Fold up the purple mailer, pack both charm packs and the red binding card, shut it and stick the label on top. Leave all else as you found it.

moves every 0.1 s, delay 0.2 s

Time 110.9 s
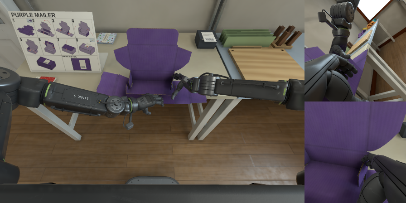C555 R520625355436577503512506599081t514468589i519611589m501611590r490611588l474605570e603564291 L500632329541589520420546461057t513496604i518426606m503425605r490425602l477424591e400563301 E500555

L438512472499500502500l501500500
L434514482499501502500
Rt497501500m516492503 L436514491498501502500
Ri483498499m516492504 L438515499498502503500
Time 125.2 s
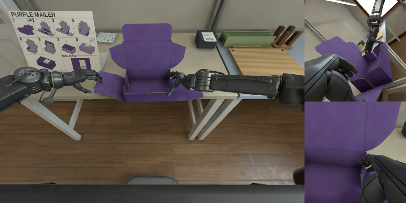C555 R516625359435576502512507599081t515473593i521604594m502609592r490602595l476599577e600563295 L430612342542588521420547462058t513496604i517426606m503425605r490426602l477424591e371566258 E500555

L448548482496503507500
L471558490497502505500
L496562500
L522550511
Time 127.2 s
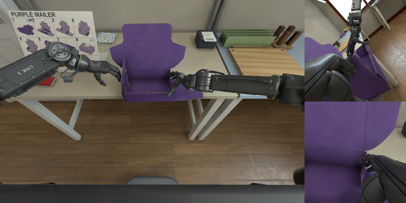C555 R516625359435576502512507599081t515472592i521604594m502609592r490602595l476599577e600563295 L452609351525597505405526482057t513496604i517426606m503427605r490426602l477424591e384569283 E500555

L522501500500505504500
L529504502499507505500
L529507503499506505500
L526511503500506504500
L522514502500505504500i500496499
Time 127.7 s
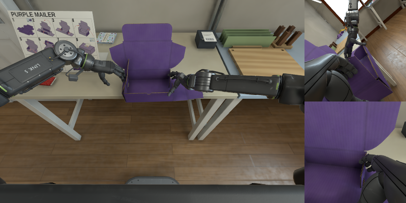C555 R516625359435576502512507599081t515472592i521604594m502609592r490602595l476599577e600563295 L459610351522598503403522487056t513496604i517429606m503426605r490426602l477424591e388569288 E500555

L518517502500504504500i500495499
L515519502500503505500
L512520501500503506500i501496500
L509520501500502507500
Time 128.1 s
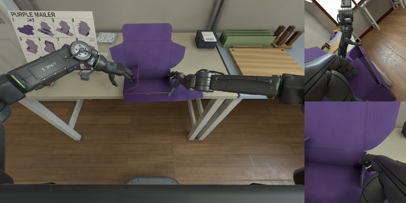C555 R516625359435576502512507599081t515472592i521604594m502609592r490602595l476599577e600563295 L466615352517599501402517493057t513496604i517426605m503426605r490426602l477424591e394571293 E500555

L505514500i500501500
hold
Lm500497501
hold
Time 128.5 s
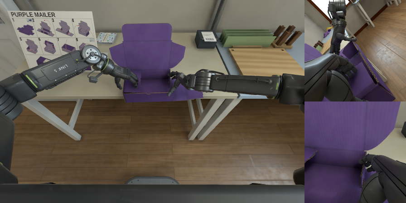C555 R516625359435576502512507599081t515472592i521604594m502609592r490602595l476599577e600563295 L469621353511599501401511495058t513496604i518424605m503426605r490426602l477424591e396572295 E500555

hold
L502507500500501508500
L503514499499502516500
L503518499499502524500m500500501
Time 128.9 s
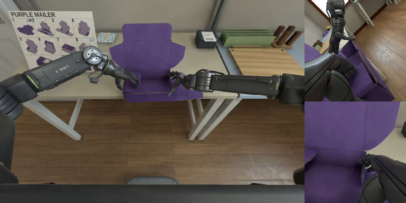C555 R516625359435576502512507599081t515473592i521604594m502609592r490602595l476599577e600563295 L469622353507600501400507496059t513496604i518425605m503424605r490426602l477424591e397572296 E500555

L499518499499501527500m500501500
L495515500499500528500m500502500
L491513500499500526500i500501501m500502500
L489509500m500502500
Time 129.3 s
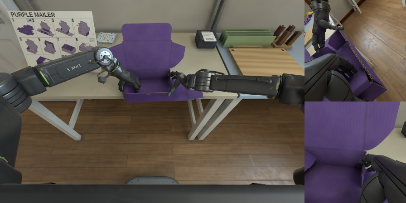C555 R516625359435576502512507599081t515472592i521604594m502609592r490602595l476599577e600563295 L468628353480598499402480497059t513496604i518425605m503424605r490426602l477424591e404568302 E500555

L488506499500500506500t500496500i500502500m500500499r500503500l500503500
L488504499501501497500t500494500i500503500m500501500r500505500l500505500
L488503499501503493500t500491500i500505500m500502500l500504500
L490502500501504491500t500492500i500506500m500503500r500504500l500503500
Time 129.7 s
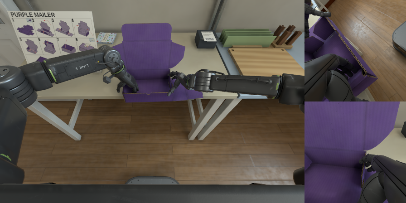C555 R516625359435576502512507599081t515472592i521604594m502609592r490602595l476599577e600563295 L464630352467595499405467497055t513493604i518426605m503425605r490428602l477427592e405566303 E500555

L492501500500504491500t500494500i500507500m500504500r500501500l500503500
L495500500500503490500t500495500i500507500m500504500r500501500l500503500
L497501500500503490500t500496500i500507500m500504500r500501500l500504500
L500501499500502489500t500496500i500507500m500504500l500503500
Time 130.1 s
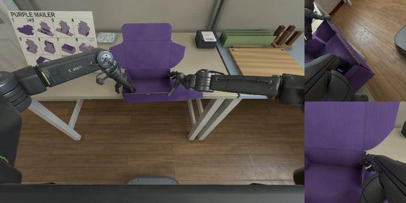C555 R516625359435576502512507599081t515472592i521604594m502609592r490602595l476599577e600563295 L461631353477597500403477502044t513485604i518429605m503428605r490430602l477431592e402569300 E500555

L502501499500502490500t500496500i500507500m500504500l500503500
L504501499499503491500t500496499i500507499m500504499r500501500l500503500
L506501499499505493500t500495499i500508499m500504500l500504500
L505501499500505495500t500494499i500508499m500504500r500501500l500504500
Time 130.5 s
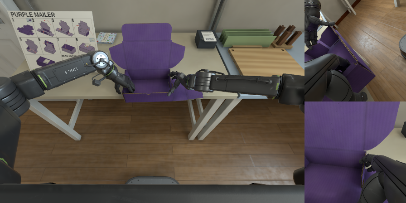C555 R516625359435576502512507599081t515472592i521604594m502609592r490602595l476599577e600563295 L463632353490599500401490505034t513480604i518434605m503433605r490431602l477436592e400571298 E500555

Lt500494499i500508500m500504500r500501500
Lt500493498i500508499m500504499r500502500l500503500
Lt500493498i500508499m500504499l500503500
Lt501493498i500509498m500504499r500502500l500503500
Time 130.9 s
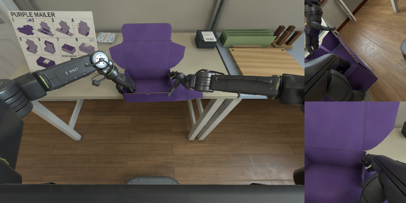C555 R516625359435576502512507599081t515472592i521604594m502609592r490602595l476599577e600563295 L464632353493600501401493509023t513474603i518439605m504438605r490432602l477439592e401572299 E500555

Lt501493499m500504500r500502500l500503500
L500499499t501492498i500508498m500504500r500502500
Lt501491497i500508499m500503500r500503499l500502500
L499499499499500496500t501489496i500508498m500503499l500503500
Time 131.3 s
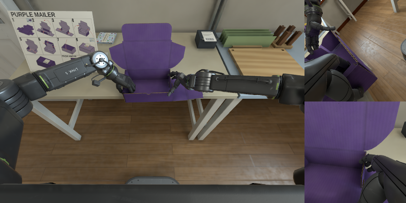C555 R516625359435576502512507599081t515472592i521604594m502609592r490602595l476599577e600563295 L464632353493600501401493509015t513470602i518443604m504442604r490434602l477443592e401572298 E500555

L499499499499500491500t501491497i500506499m500502500r500502500
L498499499499500487500t501488496i499507499m500503500r500502500
L498499500499500486500t501487495i499507498r500502500
L499500500499500486500t501484493i499509497m500504499r500503500l500502500
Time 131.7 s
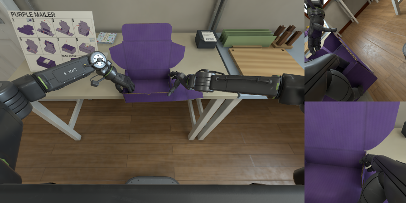C555 R516625359435576502512507599081t515472592i521604594m502609592r490602595l476599577e600563295 L464632352501600500400501509010t514469602i518447604m504445604r490437602l477445592e400574297 E500555

L500500500499500488500t502483493i500509497m500504499l500503500
L501500499499500491500i500509497r500503500
Lt502482492i500510497m500503499r500503500
Lt502481491i500512496m500503499l500502500
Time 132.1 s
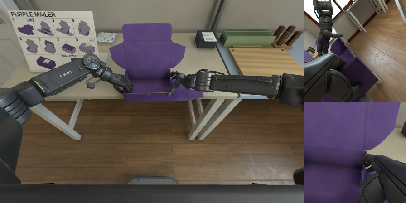C555 R517625359435576502512507599081t515472592i521604594m502609592r490602595l476599577e600563295 L463632352517599498402517508005t514466602i517448604m504449603r490441602l477448592e399578295 E500555

Lt502480491m500504499r500503500
Lt502479489i499513495r500503499
Lt502478489i499514495m500505499r500503499l500501500
Lt502477488i499515495m500506498r500503499
R500502499i497499501 L503499499500501502500t502476487i499516494r500502500
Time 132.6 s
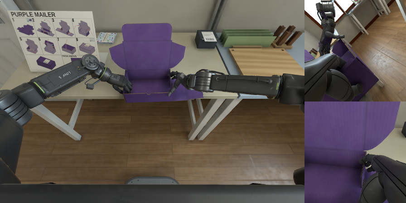C555 R517625359435576502512507599081t515472592i521604594m502609592r490602595l476599577e600563295 L463632352517598498402517508004t514465602i518449605m503450604r490445601l477450592e399578294 E500555

R500496499t498501501i497501500m501499501r500502498l500502498 L504500499501500509500t503475486
R500488498t499498498i497504498m501500500r500506496l499505495 L505500498502500516500t503474485i499516493m501506497r500502500
R500476497t500497497i497505496m501501499r500508494l499505494 L504500498502499515500i500517493r500502500
R498465496501498499500t500499499i498498501m502498502r500497502l501497503e502474501
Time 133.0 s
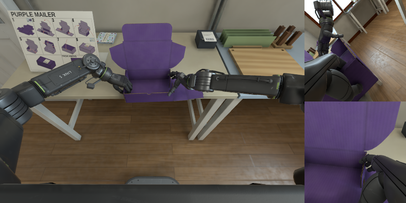C555 R517624359435576502512507599081t513473593i520605594m501609592r490604593l476601575e600562294 L464632352509600499401509508003t514465602i517449605m503450604r490447601l477450592e399576295 E500555

R487464501504486490500t499507506i499490507m501492507r500488508l501490509 L500500498500501503500
R474468507508473481500t499511509i500489509m500489509l501489510 L499500498500503501500r500502500
R464476512513464476500t499511508i500489508m500488509r500488508l500490508 L498501498500504500500
R462482513516462476500i500489507m500487508r500495503 L498501499500504500500
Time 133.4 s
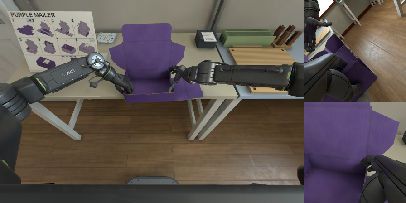C555 R513613359443582497499503600081t513476596i517600598m503603597r490598597l477593582e597550298 L463632352502600500400502509003t514465602i518449605m504450604r490449601l477450592e399574297 E500555

R462488511519462479500t500505502m500494503r500495503l500497502e454472522 L498501498500504500500
R462494509521462483500t500505502m500494503r500496501e461490518 L498500498500503501500t502475485r500502500
R464503506523462489500t500507503m500496501e476517514 L499500498500502501500
R468510505525462494500t500507502i500493502m500495501e485532511 L499500499500502501500
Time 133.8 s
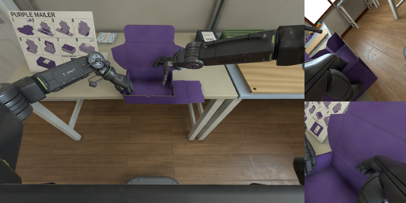C555 R501609363468595495454489588081t513485601i517590604m503592604r490591602l476588586e582538306 L463632352502600500401502514003t514465602i518449605m504449604r490450601l477450592e400575297 E500555

R468517503525464498500t500499500i500499500m500498501e493554509
R464524503523468501500t500502501
R459526502518475502500t500500501
R457524501i500502500
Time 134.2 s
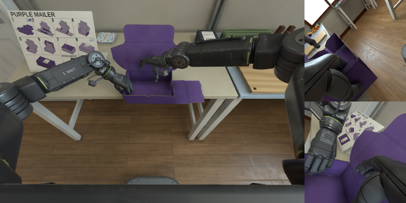C555 R487614366472595511419470550081t512489603i517587604m503589605r490589602l476588586e577552309 L463632352501600500401502515003t514465602i518449605m504450604r490450601l477450592e400574297 E500555

R464516500505494502500 Lm500507497r500502499
R478508499
R491503498
hold
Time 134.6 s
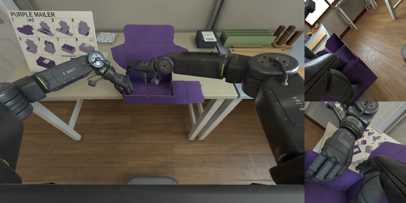C555 R476620366469594514415466541081t513490604i517589604m503589606r490589602l476588586e568564311 L463632351502600500401502515003t514465602i518449605m504450604r490451601l477450592e401574297 E500555

hold
hold
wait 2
R502500497 Lt501475486
hold
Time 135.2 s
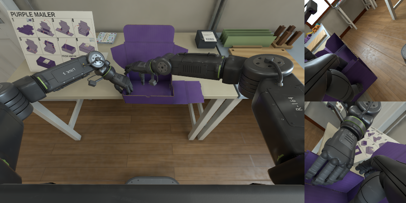C555 R475620366469594515415465541081t513490604i517589604m503589606r490589602l476588586e567564311 L463632352502600500401502515003t514465602i518449605m504450604r490451601l477450592e400574297 E500555

hold
hold
R500504498
R500508498500499499500 Lt500481490i498514494m500505497r500501500
R500512498 Lt499485493i499511495m500504498
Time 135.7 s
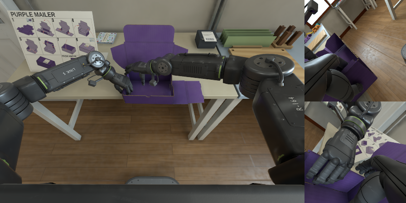C555 R476620366469594515415465541081t513490604i517589604m503589606r490589602l476588586e568564311 L463632352502600500401502515003t514465602i518449605m504450604r490451601l477450592e400574297 E500555

R501513498 Lt498489496i499510497m500503499
R501514498 L501502499t498491496i500508497r500501500
R501516499 L501504499t498497499i500504499m500501500r500499500
R500516499m500495502 L500505500t498496498r500499500
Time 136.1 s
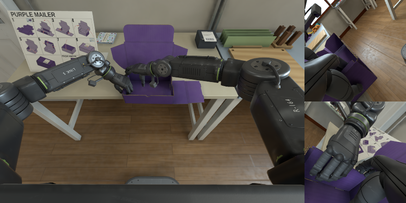C555 R476623366469594515415465540081t513490604i517590604m503592604r490589602l476588586e567567311 L463632352501600500401501515005t513466603i518449605m504450603r490451601l477450592e400574297 E500555

R500515500i500495502m500492502 L500506500t499494498
R500513500i500493503m500489503 Lt500490497i500504499m500501500l500501500
Ri500491504m500486504 Lt500491497
Ri500489504m500484504 L501504501
